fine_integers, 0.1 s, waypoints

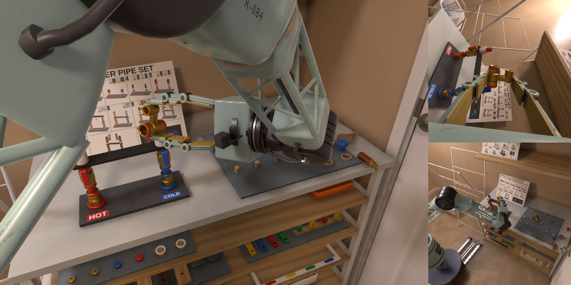R 912 113 273, 10 98 -14, 31 11 94, 71. Base. Camera 386 -260 623, 76 35 -55, 40 -92 -4
91189,11305,27256,-4617,-22363,-19640,7135,0,0,0

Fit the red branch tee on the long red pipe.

87903,14419,28780,-9033,-18859,-19483,6148,28,55,-2
